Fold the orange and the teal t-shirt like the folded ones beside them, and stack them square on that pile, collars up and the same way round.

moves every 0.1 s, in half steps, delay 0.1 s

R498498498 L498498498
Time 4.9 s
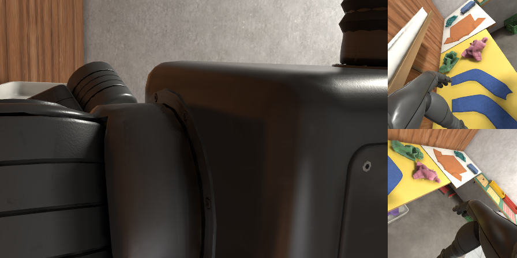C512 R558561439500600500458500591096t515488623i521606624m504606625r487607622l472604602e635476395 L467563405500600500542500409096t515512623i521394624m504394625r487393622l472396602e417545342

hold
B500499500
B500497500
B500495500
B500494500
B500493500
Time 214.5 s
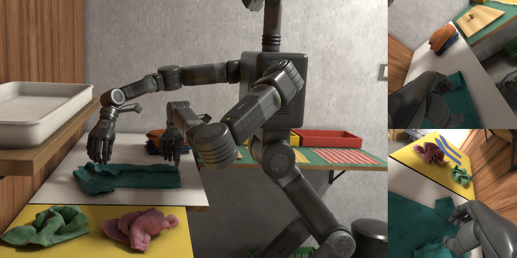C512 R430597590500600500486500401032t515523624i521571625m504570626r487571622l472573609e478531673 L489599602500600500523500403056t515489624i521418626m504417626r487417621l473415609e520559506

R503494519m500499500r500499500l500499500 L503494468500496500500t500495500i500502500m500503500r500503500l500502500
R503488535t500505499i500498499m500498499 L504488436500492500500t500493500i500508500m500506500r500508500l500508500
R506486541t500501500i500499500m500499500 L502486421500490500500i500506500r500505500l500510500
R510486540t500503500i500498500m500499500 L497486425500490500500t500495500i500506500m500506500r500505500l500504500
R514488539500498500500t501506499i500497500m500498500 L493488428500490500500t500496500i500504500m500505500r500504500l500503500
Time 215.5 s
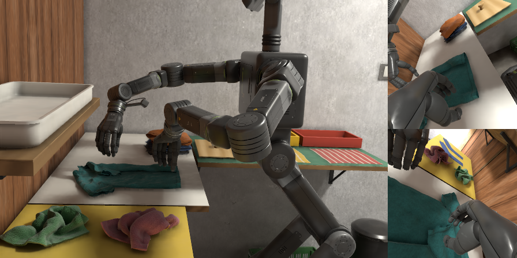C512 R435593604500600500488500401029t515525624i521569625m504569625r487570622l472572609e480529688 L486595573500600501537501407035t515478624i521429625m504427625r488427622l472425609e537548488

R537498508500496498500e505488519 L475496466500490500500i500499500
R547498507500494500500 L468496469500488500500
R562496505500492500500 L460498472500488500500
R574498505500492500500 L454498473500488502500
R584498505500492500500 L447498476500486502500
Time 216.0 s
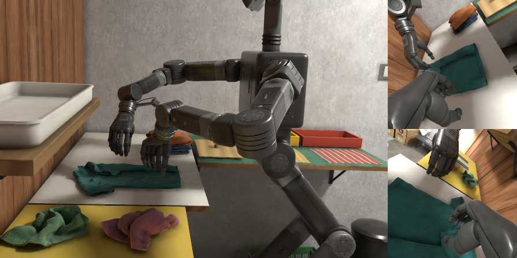C512 R447593606500600500493500400030t515525624i521569625m504569625r487570622l472572609e482526695 L478594564500600501546500411036t515479624i521428625m504428625r488427622l472425609e540545485

R590498506500490500500e510480528 L441498477498486500500
R590498504500490500500 L439498479498488500500
R587498503500492500500 L438498482500488500500
R577498502500492498500 L441496487500490502500e471500516
R567498500500492498500 L443496491500490502500e469498518
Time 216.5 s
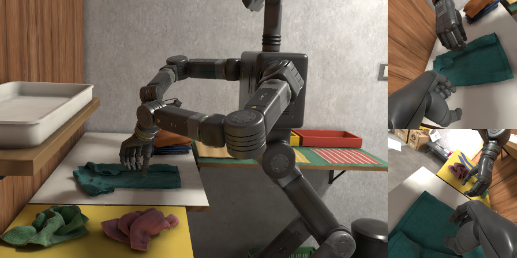C512 R468593607499600500500500400030t515525624i521569625m504569625r487570622l472572609e484522703 L462594558500600500556500417036t515479624i521428625m504428625r488427622l472425609e535547488

R555500494500494500500 L446498494500492502500
R546502489500494500500 L450502496500492500500
R540504478 L452502499500494500500
R541506468502494498500 L451502501500494500500
R539510459 L453504503500494502500
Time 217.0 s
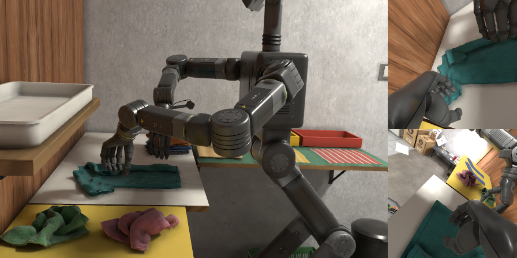C512 R481594604500600500505500400030t515525624i521569625m504569625r487570622l472572609e484521702 L449595556501600501561500421036t515479624i521428625m504428625r488427622l472425609e527547493

R538512451504496501500e478502446 L453506503498494502500
R533514444504496501500e477504438 L454508507
R530514438504496501500e478508430 L454510509500496500500
R524516435504496501500e481514424 L453510513
R520516436e486516429 L457508514500496502500
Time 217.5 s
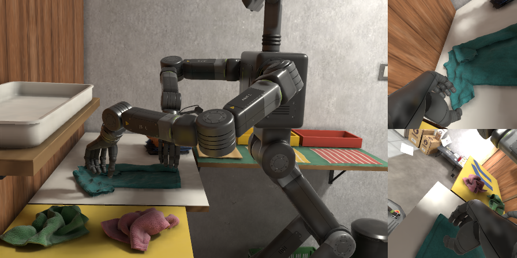C512 R490598590500600504509504401030t515525624i521569625m504569625r487570622l472572609e479523687 L436598557501600500564500424036t515479624i521428625m504428625r488427622l472425609e519549500

R512510459 L474504510
hold
R502498502500500500500
hold
L502498502
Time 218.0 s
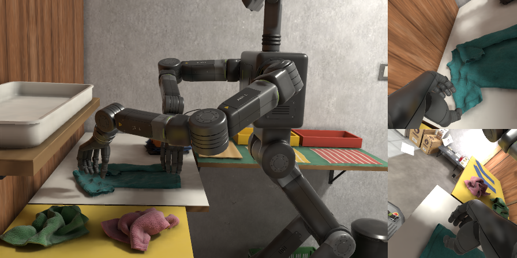C512 R492600583500600505510505401030t515525624i521569625m504569625r487570622l472572609e478525678 L431599559500600500565500424036t515479624i521428625m504428625r488427622l472425609e515550505

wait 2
R500514500 L499514504
R500528498 L497530504
R500536498 L497536504
R500532498 L495532503
R500528498 L497528504
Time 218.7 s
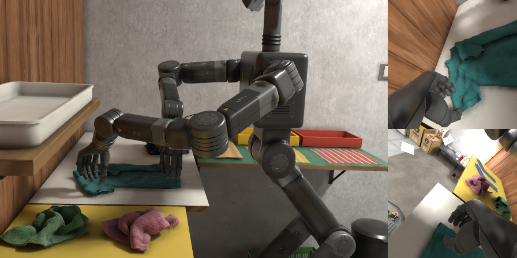C512 R491604583500600505510505401030t515525624i521569625m504569625r487570622l472572609e478528677 L431603559500600500565500424036t515479624i521428625m504428625r488427622l472425609e514552506

R502524500 L500526502
R502520500 L502522502
R502518502 L502518502
R502516502 L502516502
R502514502 L502514502
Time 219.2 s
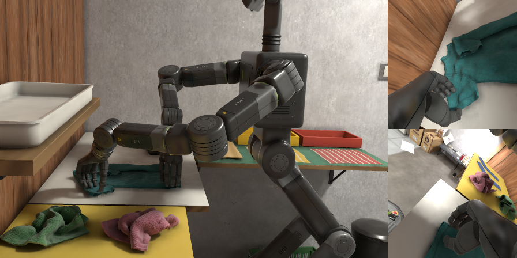C512 R491611582500600505510505401030t515525624i521569625m504569625r487570622l472572609e478533675 L430611559500600500565500424036t515479624i521428625m504428625r488427622l472425609e514555508

R502510502 L502512500
R502508502 L502508500
hold
hold
R501504506t500502500i500499500m500498500r500497500l500497500 L499502504t500498500i500503500m500502500r500503500l500502500
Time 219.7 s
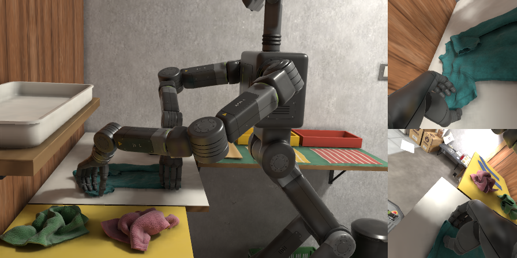C512 R491613582500600505510505401029t515525624i521569625m504569625r487570622l472572609e479535675 L430613559500600500565501424036t515479624i521428625m504428625r487427622l472425609e515556509

R500504510t500504500i500497500m500496500r500495500l500495500 L497502506t500496500i500505500m500505500r500505500l500505500
R500504512r500495500l500495500 L497502508r500505500
R500504512t500504500m500495500r500495500l501495500 L497502506t500496500i500505500m500504500r500505500l500505500
R500504512t500503500i500496500m500495500r500495500l501494500 L499502506t500497500i500504500m500504500r500505500l500505500
R500504512t500503500r500495500l500495500 L499502506t500497500i500504500m500504500r500505500l500505500
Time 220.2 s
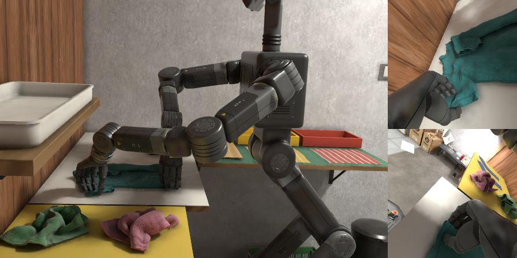C512 R491613583500600504510504401023t515528624i521568625m504565625r487565622l472567609e479535676 L429614560499600501565501424026t515475624i521434625m504433625r487433622l472430609e514556510

R502504512t500503500i500496500m500495500r500494500l500495500 L499502504t500497500i500504500m500504500r500505500l500505500
R502506512t500503500i500496500m500495500r500494500l500495500e498492500 L499502504t500496500i500504500m500504500r500505500l500506500
Rt500503500i500495500m500495500r500494500l500495500e498494500 L499502504i500504500m500504500r500505500l500506500
R500506510t500503500m500495500r500494500l500495500 Lt500496500i500504500m500504500r500505500l500506500
R500506510t500503501i500494500m500495500r500494500l500495500 L502502502t500496500i500504500m500504500r500505500l500506500
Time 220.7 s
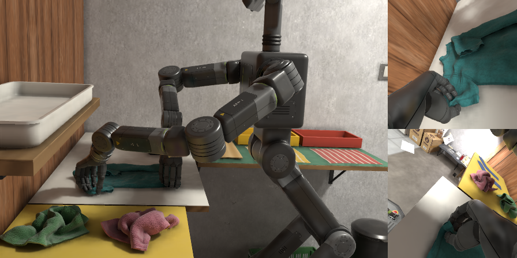C512 R491613584500600504510504401013t515533624i521565626m504557625r487556622l472558609e478533677 L428614561499600501565501424015t515470624i521440625m504440625r487440622l472439609e513556511

Rt500503501i500494500m500495500r500494500l500494500 L502502502t500496500i500504500m500504500r500505500l500506500
R501506508t500504500i500494500m500495500r500495500l500494500 L502502502t499495500i500504500m500504500r500505500l501506500
Rt500506500i500493500m500494500 Lt499495500i500505500m500504500r500505500l501506500
Rt500506499i500493499m500494499 Lt500495500i500505500m500504500r500505500
Rt500507500i500492499 Lt500494500i500505500m500504501r500505500l500503500
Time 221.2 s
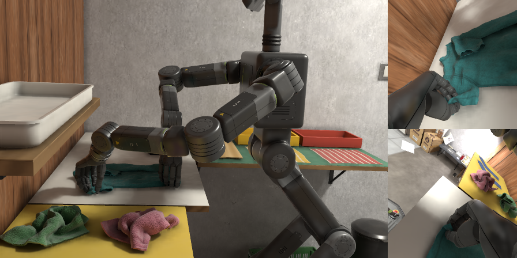C512 R491613585500600504510504401003t515537625i521559626m504551626r487548622l472550610e478533678 L428613562499600500565501424005t515465625i521445626m504445625r487448622l472448610e512556512

Rt500503499i500493499m500497499 Lt500494500i500506499m500504500
Ri500494499 Lt500492499i500506498m500505500
Ri499493498 Lt500493499i499504499m500502500
Rt501517495i499492497m501494497 Lt502481493i498510496m501505497
R501506506t503530488i498486494m501491495 Lt504468486i498517493m501508495
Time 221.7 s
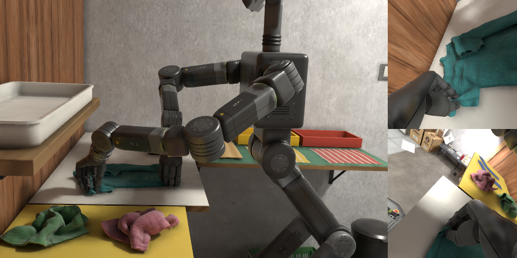C512 R491613585500600505510505401000t515537625i522552626m504550627r487547622l472549609e478533678 L428613562499600500565501424000t515464626i522448626m504449626r487453622l472451610e512556512

Rt505540480i498481490m501488493 Lt505460479i498523489m501511494
Lt506461480
hold
hold
Li498523489
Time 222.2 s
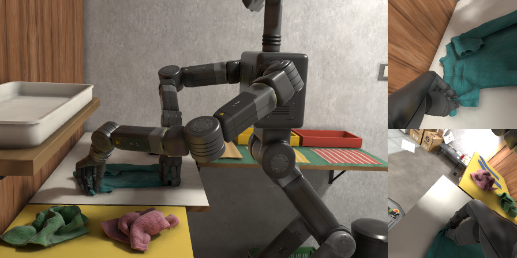C512 R490613585500600505510505401000t516539625i521553626m508550626r487547622l472549609e478533678 L428613561500600500565500424000t514461625i521448626m503450625r487453622l472451610e512556512

hold
R504504503 L504498503500502498500
R503500505498500500500 L503484509498506498500
R503494507 L502472514498512500500
R503490507496500499500 L501464520498514500500e483478507
R503488509494500499500 L501464522498514498500
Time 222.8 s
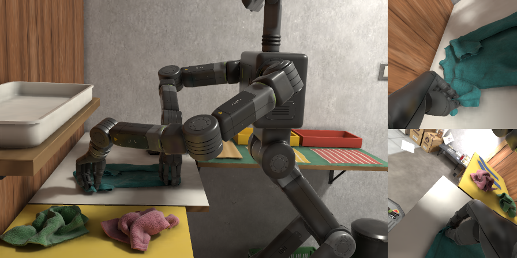C512 R490613586500600504510504401000t516539625i521553626m508550626r487547622l472549609e479533679 L428610563500600499561499421000t515461625i522448626m503451625r487453622l472451610e511555512

R503488509494500499500 L500466524496516497500
R501488508494500499500 L500470526496518497500
R501488508494500501500 L499470530494518497500
R501490508492500501500 L499472532494518497500
R503490509492500499500 L499474536494520497500
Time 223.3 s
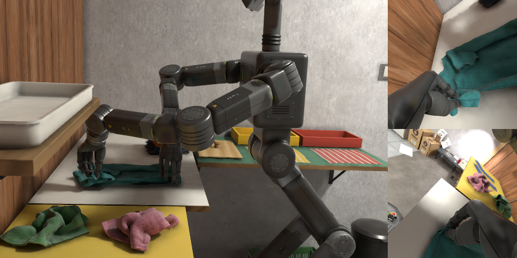C512 R490610587500600499510499401000t516539625i520553626m508550626r487547622l472549609e479532683 L427603569503600496549495413000t515461625i522448626m503451625r487453622l472451610e506550516

R502492510492500499500 L500476540494522497500
R502492512492500499500 L499476544494522499500
R502494510492500499500 L500480540494520499500
R503494507 L500488524
hold
